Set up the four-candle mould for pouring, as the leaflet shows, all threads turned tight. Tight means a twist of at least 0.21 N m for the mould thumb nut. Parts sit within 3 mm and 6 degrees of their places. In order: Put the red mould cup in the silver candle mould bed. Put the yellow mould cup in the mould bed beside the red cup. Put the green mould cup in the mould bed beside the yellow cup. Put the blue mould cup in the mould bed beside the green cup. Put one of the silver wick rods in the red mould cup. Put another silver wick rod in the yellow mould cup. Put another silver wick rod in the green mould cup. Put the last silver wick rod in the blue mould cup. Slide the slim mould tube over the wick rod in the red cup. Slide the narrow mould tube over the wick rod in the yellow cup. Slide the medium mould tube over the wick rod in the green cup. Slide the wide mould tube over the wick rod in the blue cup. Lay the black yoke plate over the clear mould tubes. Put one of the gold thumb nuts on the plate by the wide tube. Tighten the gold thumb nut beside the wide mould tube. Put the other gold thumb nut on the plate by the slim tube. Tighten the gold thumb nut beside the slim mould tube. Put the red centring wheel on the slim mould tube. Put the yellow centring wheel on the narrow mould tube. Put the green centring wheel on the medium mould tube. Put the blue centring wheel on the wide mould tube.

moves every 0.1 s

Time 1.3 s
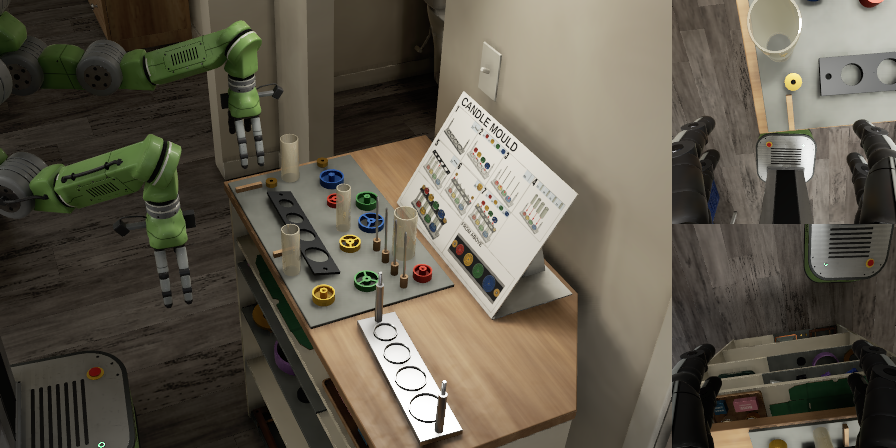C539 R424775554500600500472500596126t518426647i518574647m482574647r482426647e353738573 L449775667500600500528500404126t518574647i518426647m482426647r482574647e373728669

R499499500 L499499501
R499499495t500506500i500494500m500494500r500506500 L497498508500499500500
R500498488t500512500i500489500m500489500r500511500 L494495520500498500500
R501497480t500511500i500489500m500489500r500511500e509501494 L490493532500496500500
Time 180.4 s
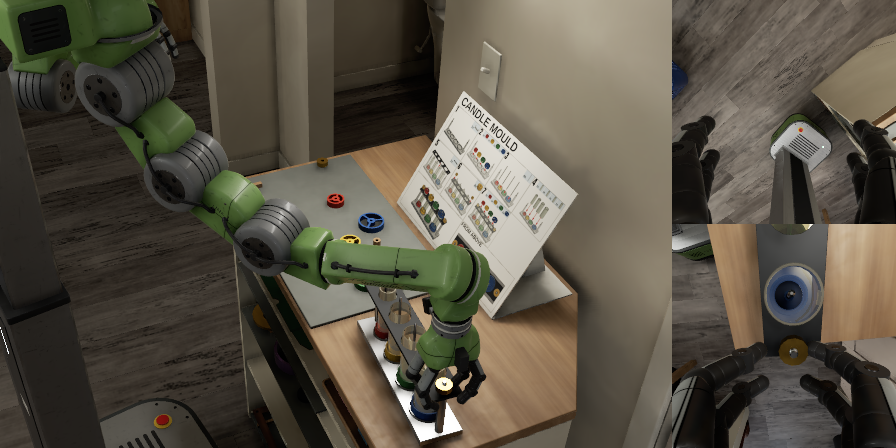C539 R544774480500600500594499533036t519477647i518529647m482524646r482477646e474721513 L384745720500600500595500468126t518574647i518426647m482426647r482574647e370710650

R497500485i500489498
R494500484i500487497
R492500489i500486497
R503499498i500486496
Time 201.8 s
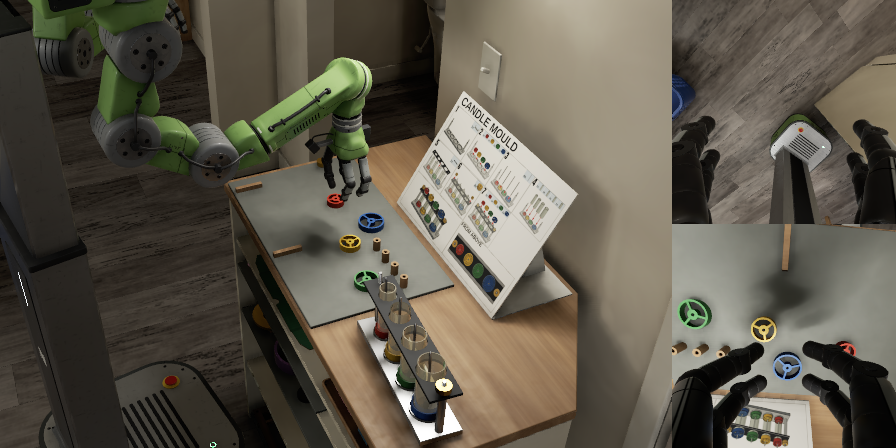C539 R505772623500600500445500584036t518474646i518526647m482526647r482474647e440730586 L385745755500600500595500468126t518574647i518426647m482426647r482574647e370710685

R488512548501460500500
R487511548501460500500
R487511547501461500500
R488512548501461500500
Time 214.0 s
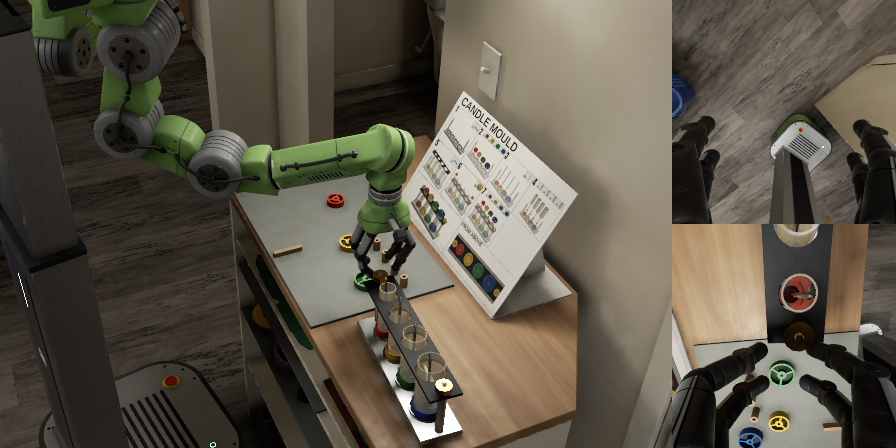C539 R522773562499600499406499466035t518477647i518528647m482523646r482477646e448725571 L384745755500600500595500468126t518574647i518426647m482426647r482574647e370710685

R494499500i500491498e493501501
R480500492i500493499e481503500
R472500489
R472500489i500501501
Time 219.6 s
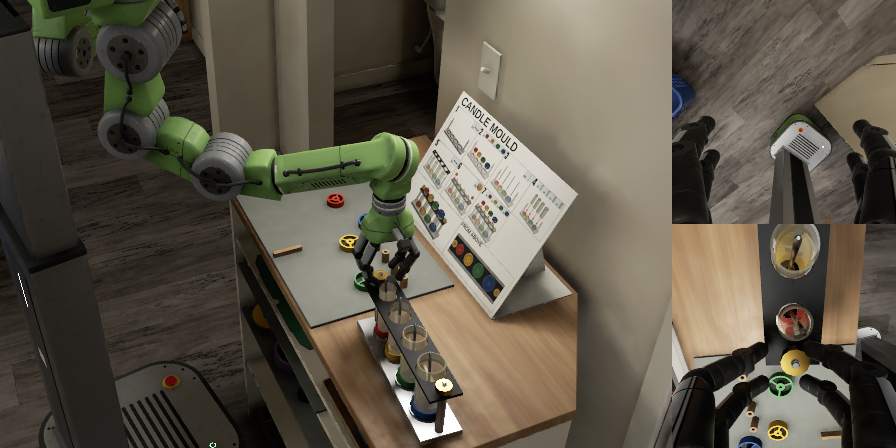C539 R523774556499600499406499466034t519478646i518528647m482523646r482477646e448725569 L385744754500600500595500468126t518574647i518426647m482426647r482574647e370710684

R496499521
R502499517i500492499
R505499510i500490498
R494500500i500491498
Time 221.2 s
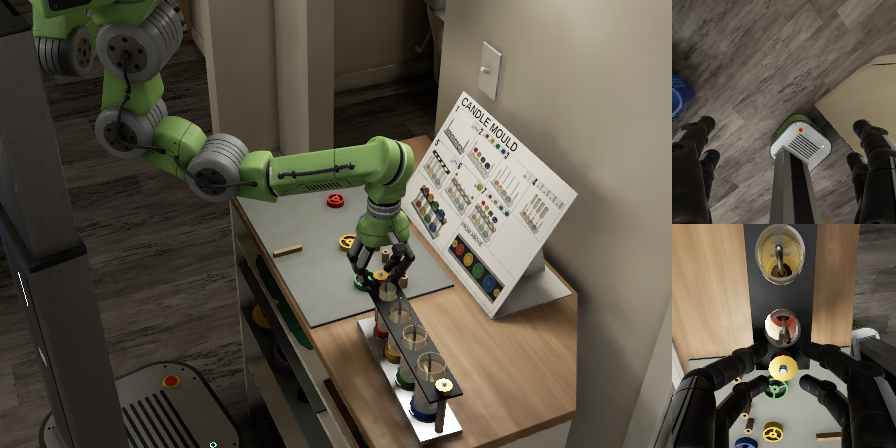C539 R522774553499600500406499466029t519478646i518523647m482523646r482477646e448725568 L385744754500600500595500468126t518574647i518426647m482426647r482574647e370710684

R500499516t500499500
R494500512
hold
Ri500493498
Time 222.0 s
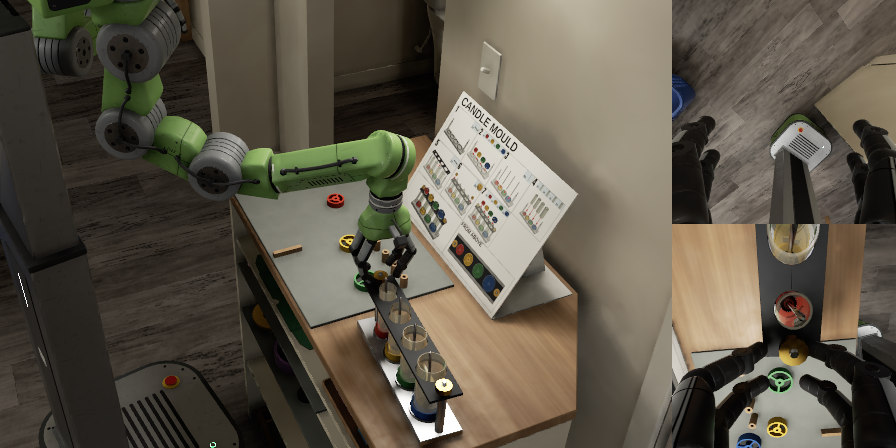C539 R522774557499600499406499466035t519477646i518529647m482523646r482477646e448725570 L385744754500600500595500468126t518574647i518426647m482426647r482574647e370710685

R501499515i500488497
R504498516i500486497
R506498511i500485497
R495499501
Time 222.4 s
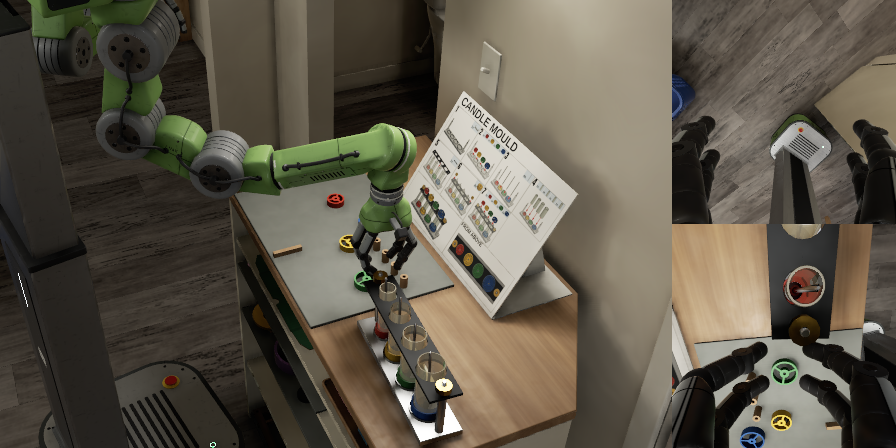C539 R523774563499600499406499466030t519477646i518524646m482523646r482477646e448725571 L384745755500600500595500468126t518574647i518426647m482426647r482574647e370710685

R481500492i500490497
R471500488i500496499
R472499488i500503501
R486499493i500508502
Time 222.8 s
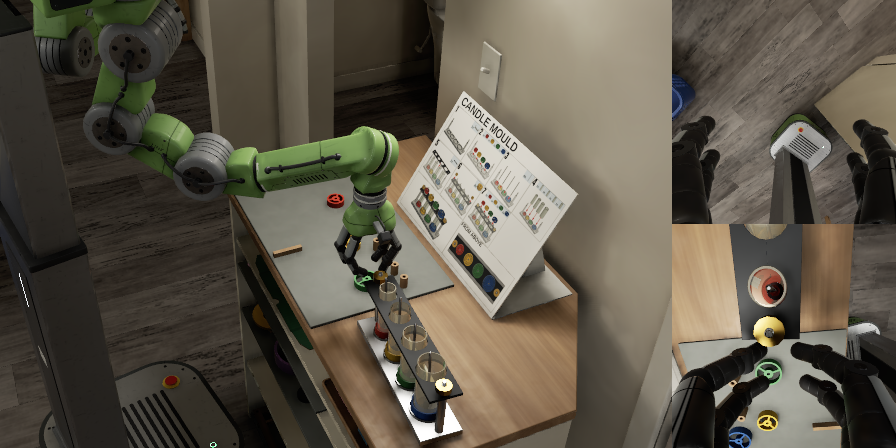C539 R514774560500600500406500466023t519476647i518515644m482523646r482477646e439727571 L385745755500600500595500468126t518574647i518426647m482426647r482574647e370710684

R502500496i500508502
R511500492t500502500i500506502
R513500485t500502500i500503501
R509500479
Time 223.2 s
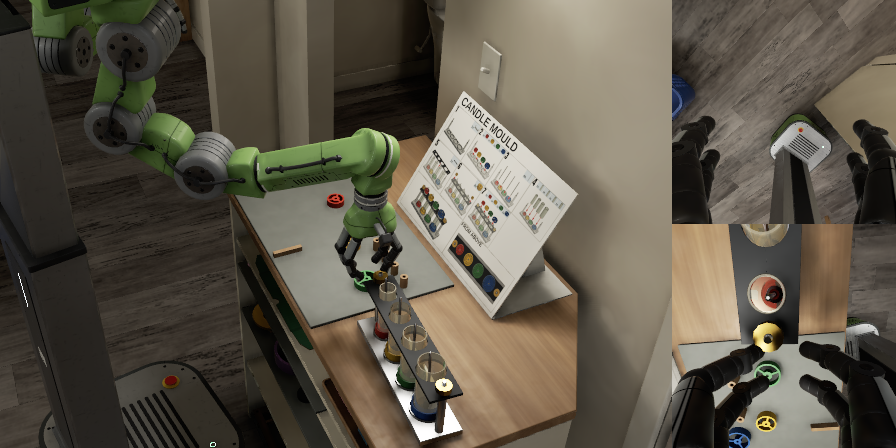C539 R516774558499600500406499465034t517473648i518523647m482523646r482477646e442726570 L385745755500600499595500468126t518574647i518426647m482426647r482574647e370710685

R506501478
R514500489t501507498
R522499503t501508498
R515499512t500502499
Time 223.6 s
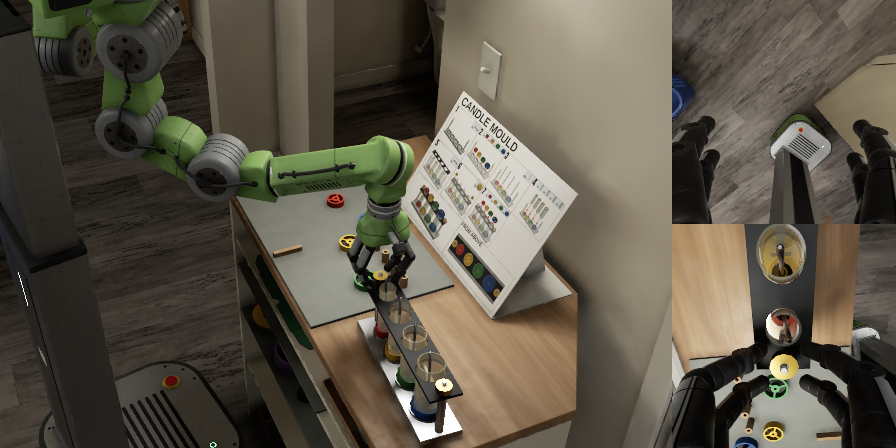C539 R522774553499600500406499466029t519478646i518523647m482523646r482477646e449725569 L385744754500600500595500468126t518574647i518426647m482426647r482574647e370710684

R500500516t500499500
R494500519
R496499521i500495499
R502499517i500491498
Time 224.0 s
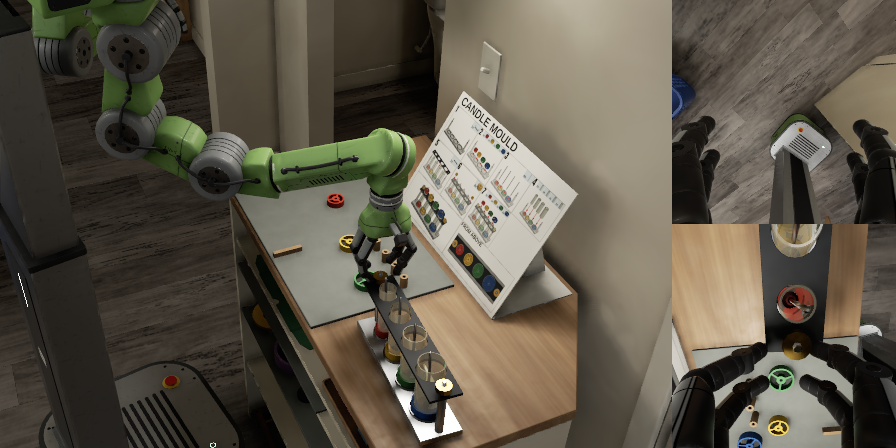C539 R522774560499600499406499466038t519477646i518531648m482523646r482477646e448726571 L385745754500600500595500468126t518574647i518426647m482426647r482574647e370710685

R505499511i500489498
R494500501i500490498
R480500492i500492498
R471500488i500496499
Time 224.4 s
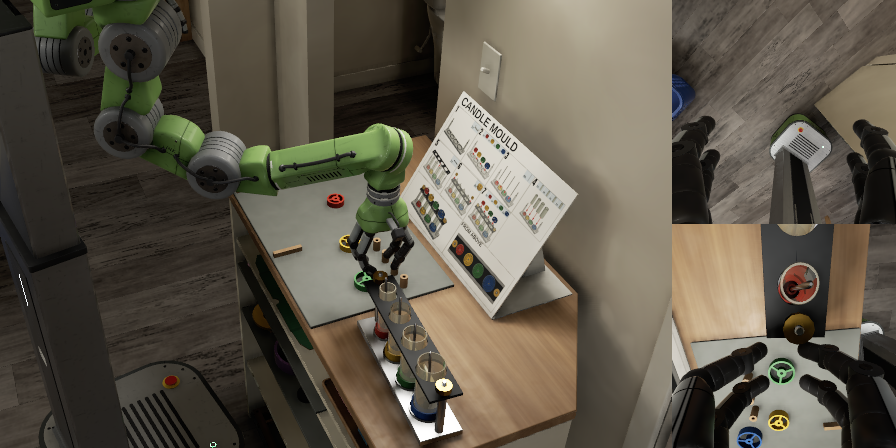C539 R520774562499600499406499466027t519477646i518520646m482523646r482477646e445726571 L385745755500600500595500468126t518574647i518426647m482426647r482574647e370710685

R472499489i500502501
R486499493i500504501
R502499496i500504501
R512500492t500502500
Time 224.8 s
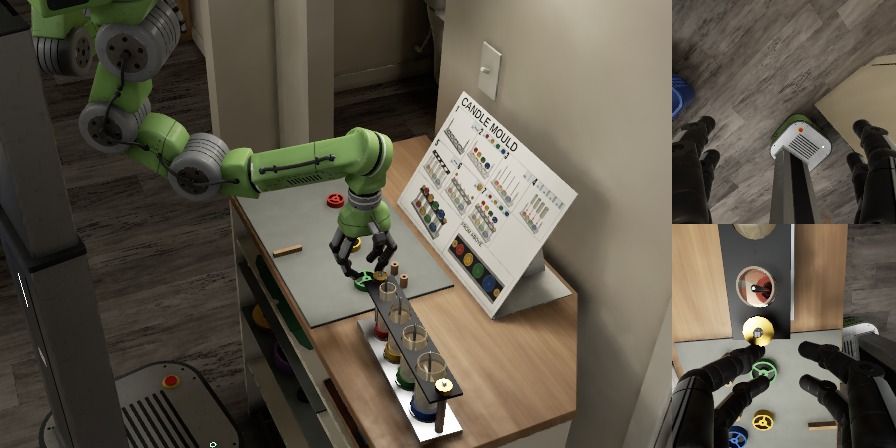C539 R513774559500600500406500466031t518476647i518522646m482523646r482477646e439727571 L384745755500600500595500468126t518574647i518426647m482426647r482574647e370710685

R513500485
R509500479
R506501478t501504499
R514500489t501507498e515494496
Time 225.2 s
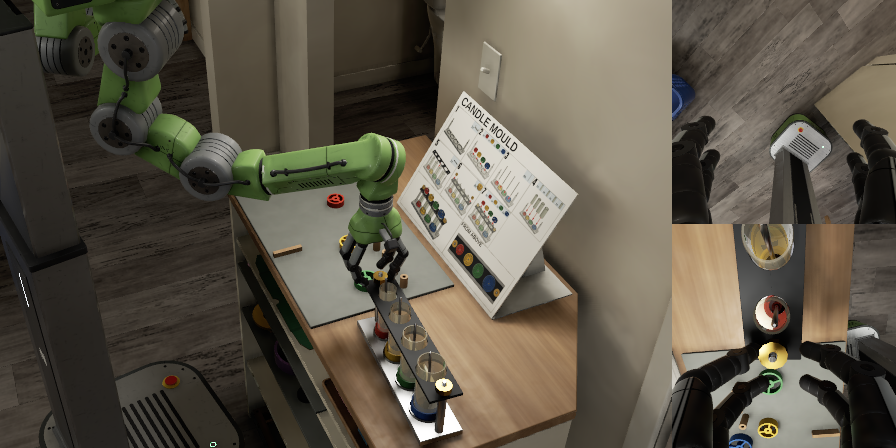C539 R518774553499600500406499465036t518471648i518523646m482523646r482477646e444726569 L385745755500600499595500468126t518574647i518426647m482426647r482574647e370710684

R522499503t501508498e522494498
R514499513t500502500e513497502
R500500517t500499500e498502505
R495499519e492503506
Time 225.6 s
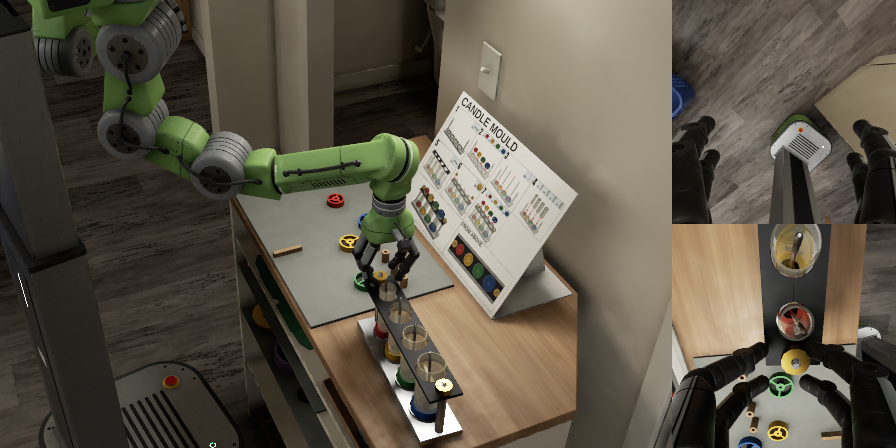C539 R523774556499600499406499466035t518478646i518528647m482523646r482477646e448724569 L385744754500600500595500468126t518574647i518426647m482426647r482574647e370710684

R497499520t500499500i500494499e495502506
R502499517i500490498e501501504
R505499511i500489498e503500502
R494499501i500490498e493501501
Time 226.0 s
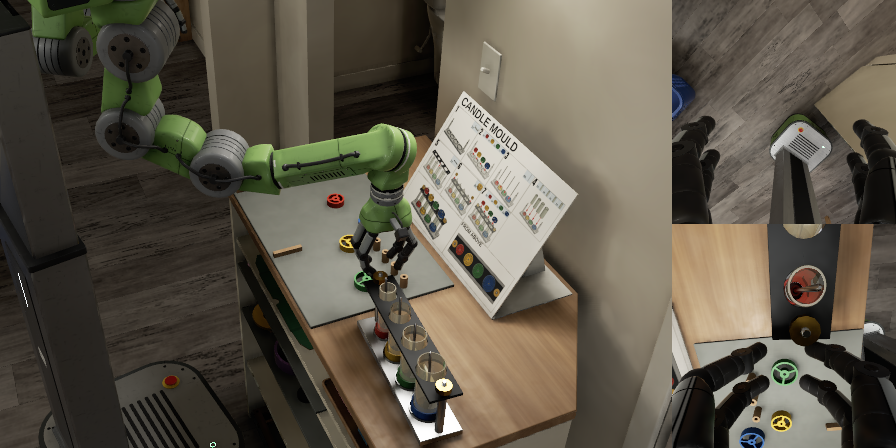C539 R523774563499600499406499466033t518477646i518526647m482523646r482477646e448725571 L384745755500600500595500468126t518574647i518426647m482426647r482574647e370710685

R480499492i500492498e481502500 Le500501500
R471500488i500496499
R472500489i500502500
R486499493i500504501
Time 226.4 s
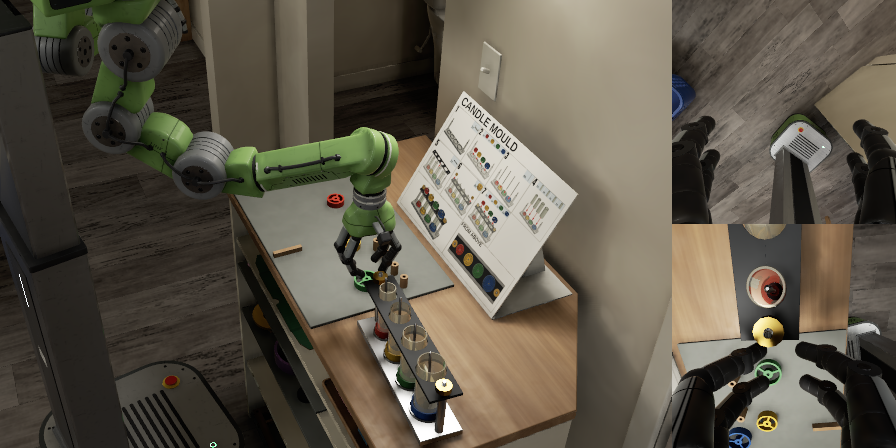C539 R514774559500600500406500466027t518476646i518519645m482523646r482477646e439726571 L385744754500600500595500468126t518574647i518426647m482426647r482574647e370710684

R503499496i500504501
R512500492
R513500487
R509500487t501501500
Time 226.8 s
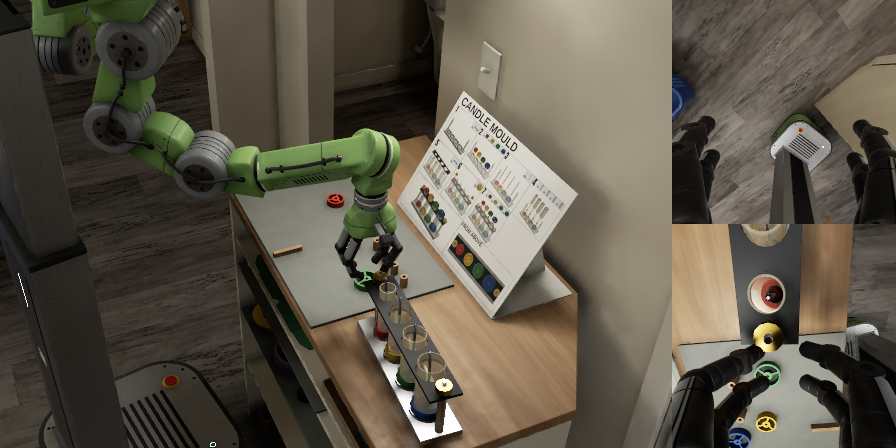C539 R516774558499600500406499465033t517473647i518523646m482523646r482477646e442725571 L385745755500600499595500468126t518574647i518426647m482426647r482574647e370710685

hold
Rt501505499
Rt501506499
Rt501508498
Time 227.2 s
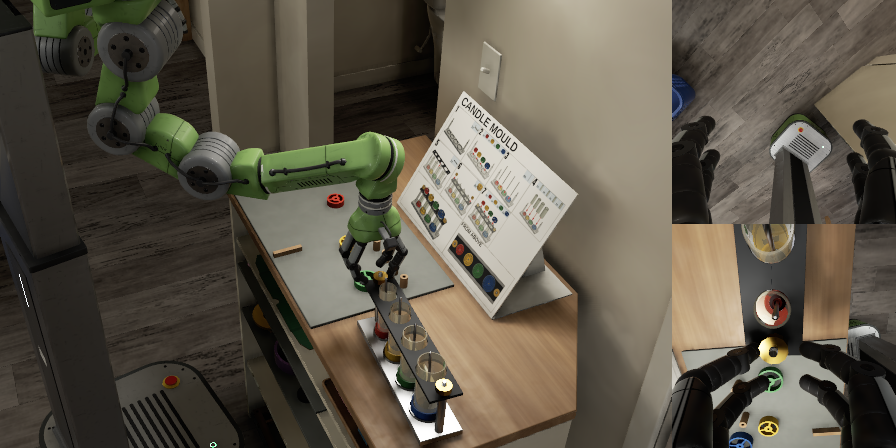C539 R517774556500600500406500465035t518471648i518523646m482523646r482477646e443725570 L385744754500600500595500468126t518574647i518426647m482426647r482574647e370710684

R498500498500501500500t501509498
R498500497t501510498
R498500490t501511497
R501500484t500512497
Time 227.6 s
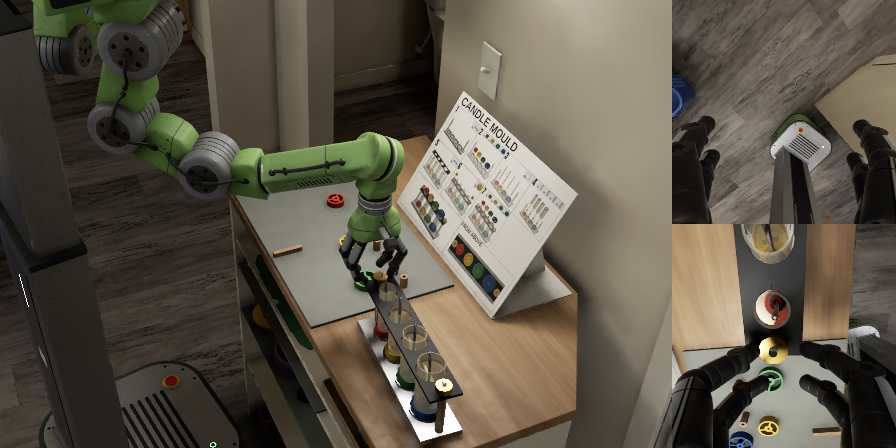C539 R517774555500600500406500465035t519471648i518523646m482523646r482477646e443725570 L385745755500600500595500468126t518574647i518426647m482426647r482574647e370710684

R512501490t500513497
R521501503t499512497
R514499512t499505499
R501499516t500495501
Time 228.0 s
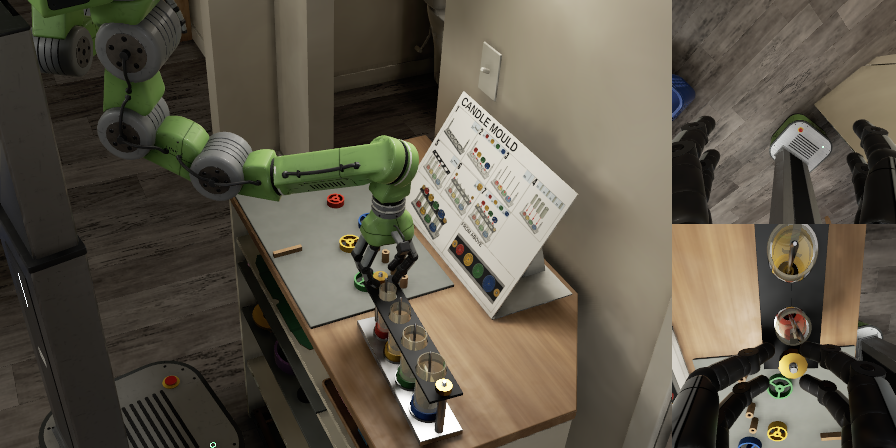C539 R523774554499600500406499466024t519485645i518524647m482523646r482477646e449724569 L385744754500600500595500468126t518574647i518426647m482426647r482574647e370710684

R495499518t500493502
R496499520t500494501
R502499517t500497501i500492499
R505499511i500491498
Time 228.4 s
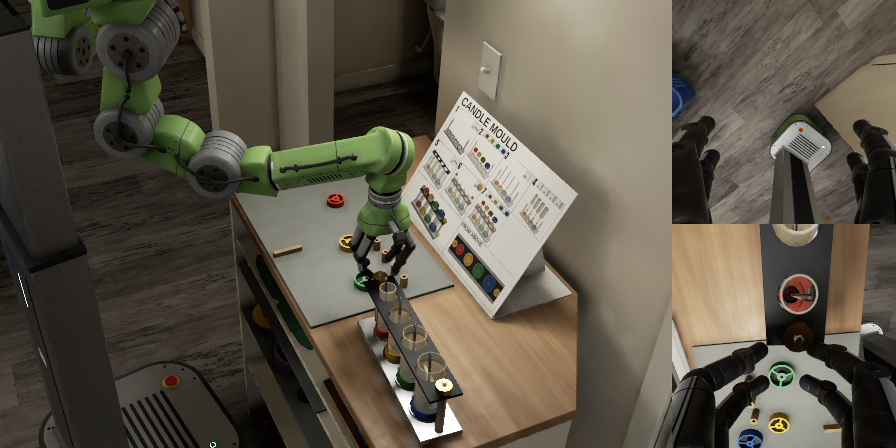C539 R522774562499600500406499466035t519477646i518529647m482523646r482477646e447725571 L384745755500600500595500468126t518574647i518426647m482426647r482574647e370710685

R494500501i500491498
R480500493i500491498
R471500488
R472499488i500501501
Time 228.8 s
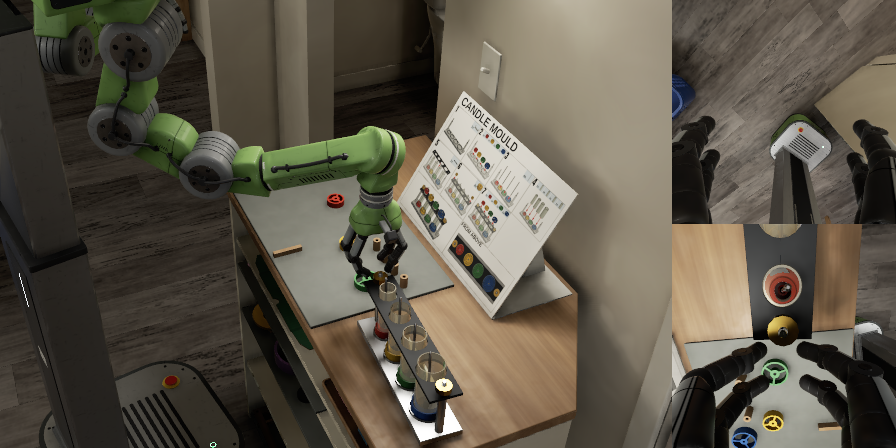C539 R516774560500600500406500466027t519477647i518519645m482523646r482477646e441726571 L385745755500600500595500468126t518574647i518426647m482426647r482574647e370710685

R486499493i500504501
R503500496
R511501492
R513500485t500503499
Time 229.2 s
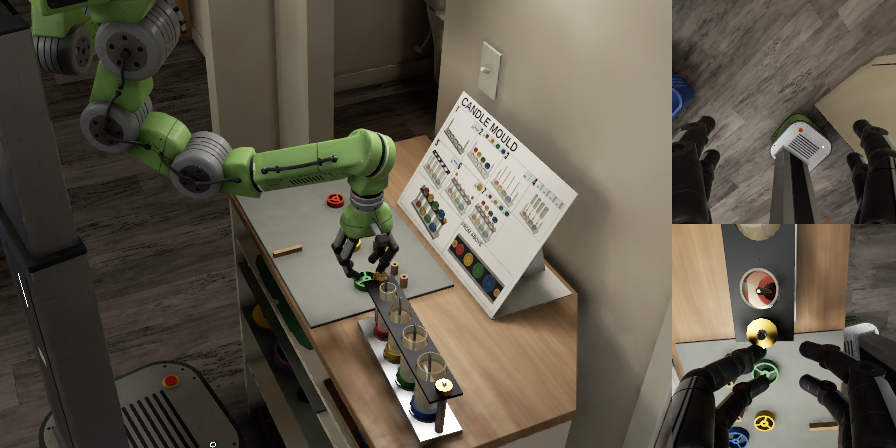C539 R514774559499600500406500466031t518476647i518523646m482523646r482477646e440726571 L384745755500600499595500468126t518574647i518426647m482426647r482574647e370710685

R509500478t501502499
R506500477
R513500488t502509498
R522500503t501509498
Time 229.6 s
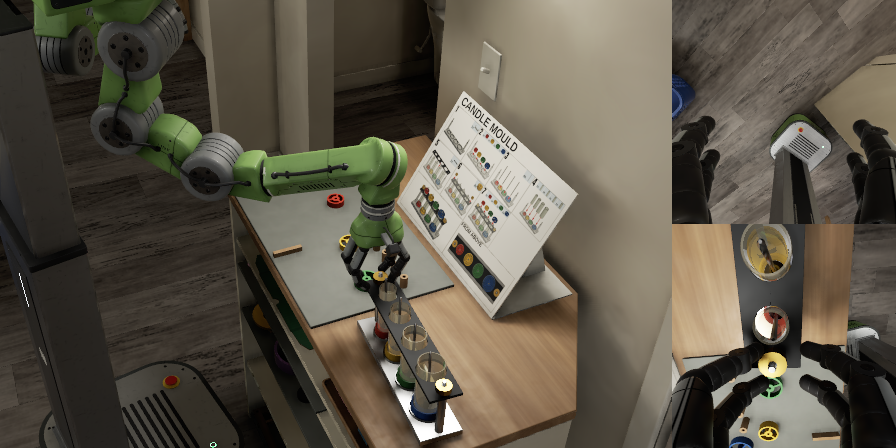C539 R519775552499600500406499466031t519476646i518523646m482523646r482477646e445725569 L385745755500600500595500468126t518574647i518426647m482426647r482574647e370710684

R515499513t500503499
R500499517t499498500
R494500518t499497501
R496499520t500498501
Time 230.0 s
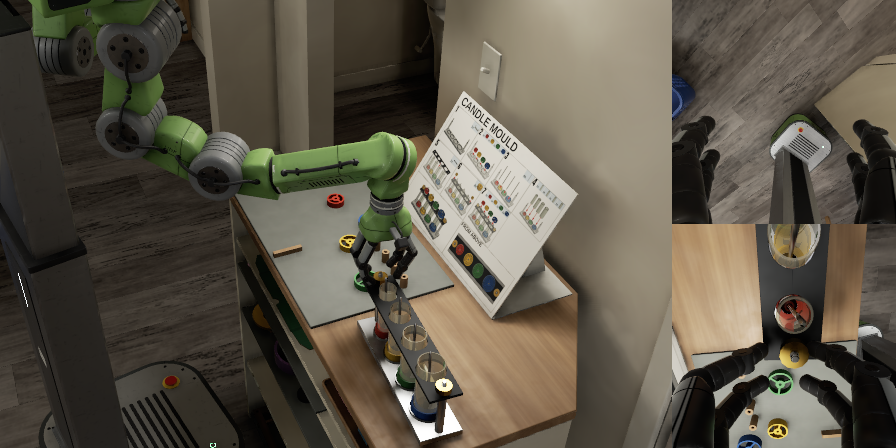C539 R522775557499600500406499466037t518477646i518530648m482523646r482477646e447725570 L385744754500600500595500468126t518574647i518426647m482426647r482574647e370710685

R502499517i500492499
R505499511i500490498
R494499500i500491498
R480500492i500491498
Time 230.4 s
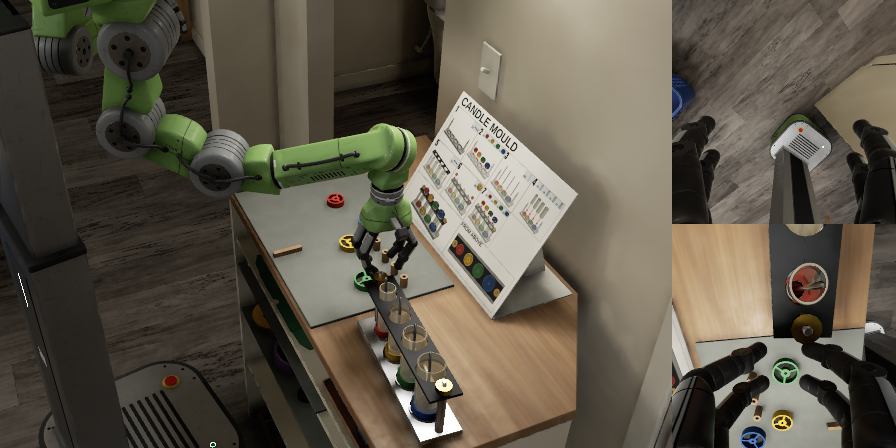C539 R522774563499600500406499466030t519477647i518523646m482523646r482477646e447725571 L385745755500600500595500468126t518574647i518426647m482426647r482574647e370710685

R471500488
R472499489i500501501
R487499493i500504501
R503500496
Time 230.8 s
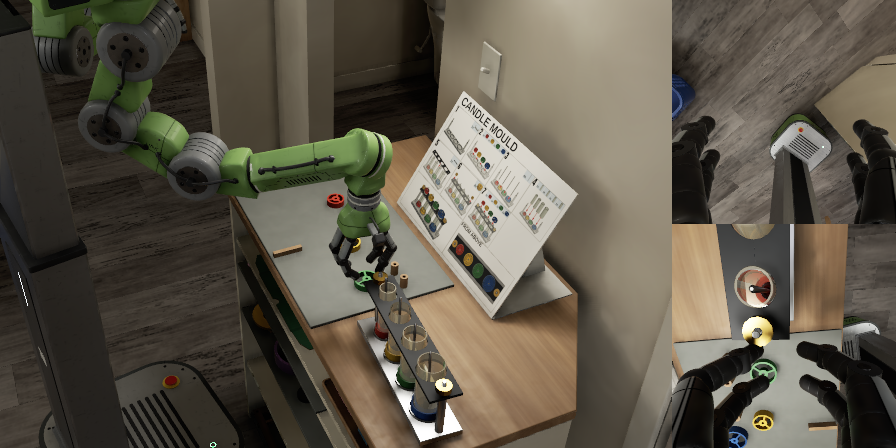C539 R513774559500600500406500466032t518473647i518521646m482523646r482477646e438726571 L384745755500600500595500468126t518574647i518426647m482426647r482574647e370710684

R511501492t500504499
R512500485t500503499
R509500478
R507500476t502504499
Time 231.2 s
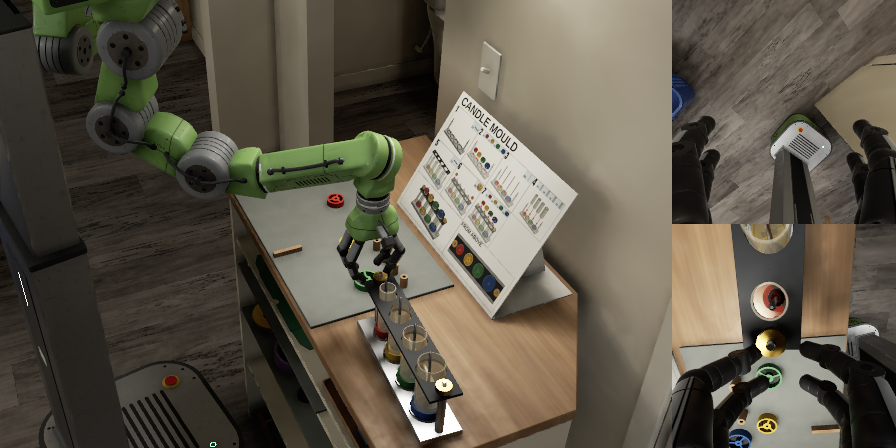C539 R517774556499600500406500465036t517471648i518523646m482523646r482477646e443726570 L385745756500600499595500468126t518574647i518426647m482426647r482574647e370710685

R514500487t502508498
R522500502t502509498
R515499512t501503500
R499499515499499499500t500499501
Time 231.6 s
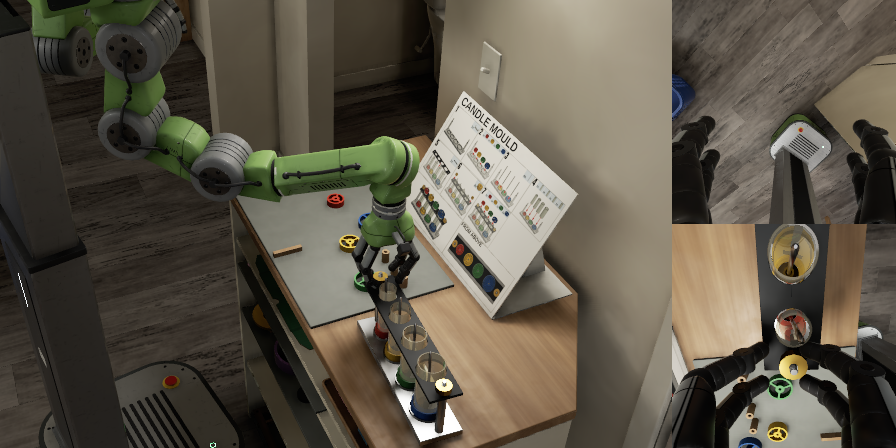C539 R523775554499600500406499466029t519479646i518524647m482523646r482477646e449724569 L385744754500600500595500468126t518574647i518426647m482426647r482574647e370710684

R488499509500493499500t499498501
R485499502501484500500t499498500
R488499497500476500500i500496499
R492500496500472500500
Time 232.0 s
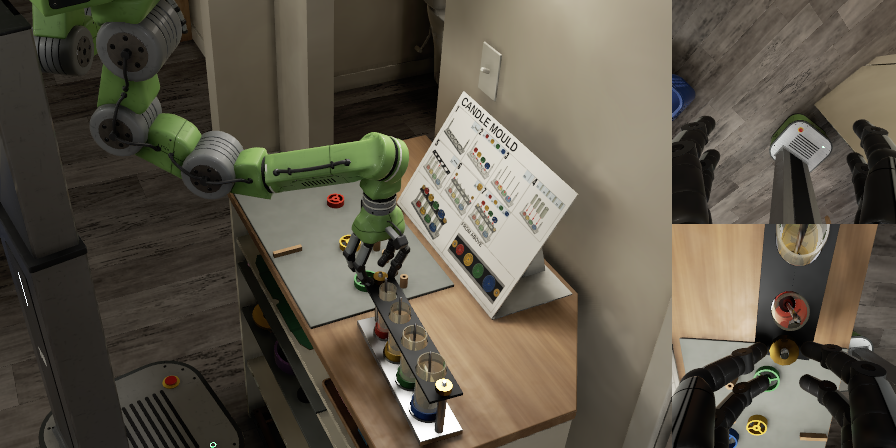C539 R519774556500600500415500447031t518477646i518524647m482523646r482477646e444725570 L385745755500600500595500468126t518574647i518426647m482426647r482574647e370710685

R496500496500481500500
Ri500500501
R500500499500499500500
hold
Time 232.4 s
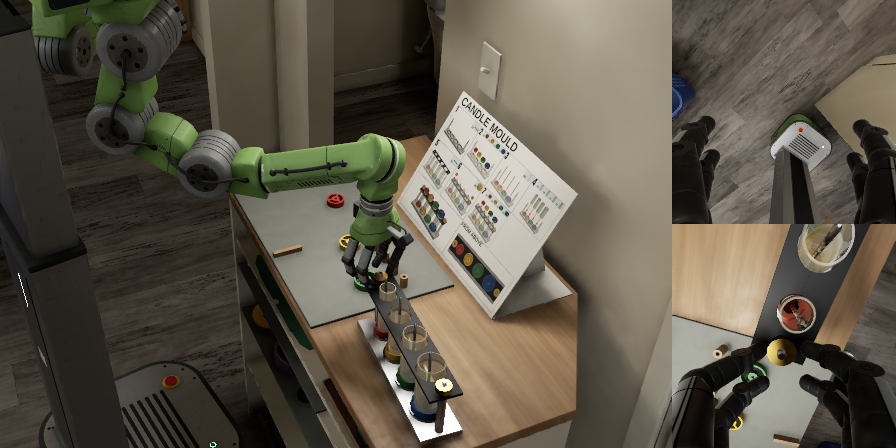C539 R518775555500600500425500433031t518476646i518523647m482523646r482477646e443724570 L385745755500600500595500468126t518574647i518426647m482426647r482574647e370710685

R499499500i500500499
Ri500500499
hold
hold
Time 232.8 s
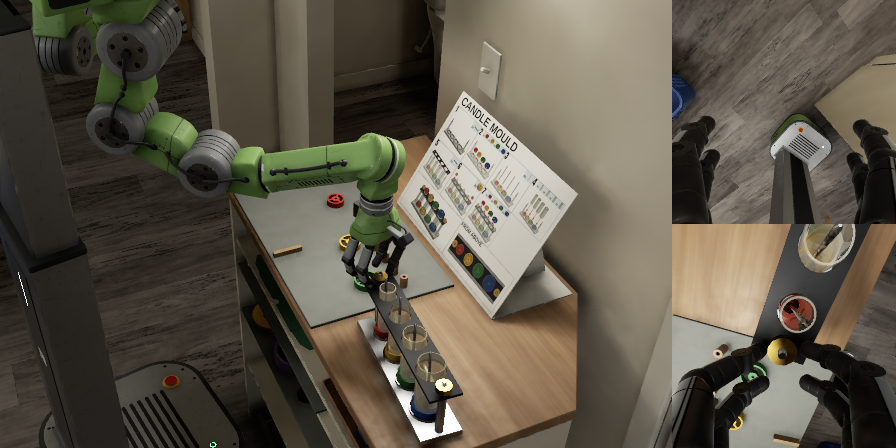C539 R518774555500600499425500433031t518476646i518523646m482523646r482477646e443724570 L385745755500600500595500468126t518574647i518426647m482426647r482574647e370710685

R500500500500505500500t500505500i500495500m500496500r500505500
R501500501500510500500t500510500i500490500m500491500r500510500
R501500501500508500500t500506498i500491497m500491498r500510497
Rt500515493i500478490m500479491r500521490
